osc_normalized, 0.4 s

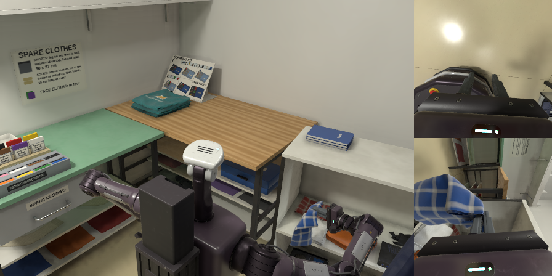R 645 -191 700, 24 96 -17, -2 18 98, 5. L 146 360 401, 0 0 -100, 100 0 0, 41. Base. Camera -666 -565 1661, 72 55 -43, 61 -79 2

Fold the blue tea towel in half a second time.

[-0.002, 0.000, 0.002, 0.000, 0.000, 0.000, 0.92, 0.000, 0.000, 0.000, 0.000, 0.000, 0.000, 0.26, 0.009, -0.001, 0.000]
